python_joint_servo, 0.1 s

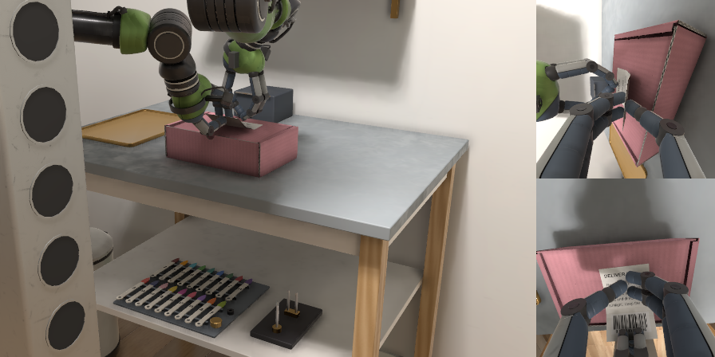R joints -17 7 83 39 -76 103, 496 -21 856, 3 2 -100, -3 -100 -2, 0, tips 0 -6 140, 12 9 144, -12 9 143. L joints -55 -12 96 -17 -73 58, 412 -20 865, 87 1 -50, -50 0 -87, 0, tips 0 7 145, 12 -7 147, -12 -7 146. Torso joints 742. Base. Camera -609 -677 1170, 83 45 -34, 48 -88 2
right.servo_j([-0.299, 0.116, 1.457, 0.686, -1.334, 1.800])
right.gripper.move(0.000)
right.move_thumb(0.000, -0.006, 0.140)
right.move_index(0.012, 0.009, 0.144)
right.move_middle(-0.012, 0.009, 0.143)
left.servo_j([-0.953, -0.207, 1.679, -0.299, -1.277, 1.019])
left.gripper.move(0.000)
left.move_thumb(0.000, 0.007, 0.145)
left.move_index(0.012, -0.007, 0.147)
left.move_middle(-0.012, -0.007, 0.146)
torso.move(0.742)
base.move(0.000, 0.000, 0.000)

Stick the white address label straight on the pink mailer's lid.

right.servo_j([-0.150, 0.067, 1.479, 0.892, -1.403, 1.651])
right.gripper.move(0.008)
right.move_thumb(0.000, -0.015, 0.145)
right.move_index(0.012, 0.014, 0.147)
right.move_middle(-0.012, 0.014, 0.146)
left.servo_j([-0.954, -0.206, 1.676, -0.300, -1.276, 1.021])
left.move_thumb(0.000, 0.000, 0.142)
left.move_index(0.012, -0.001, 0.144)
left.move_middle(-0.012, -0.003, 0.144)
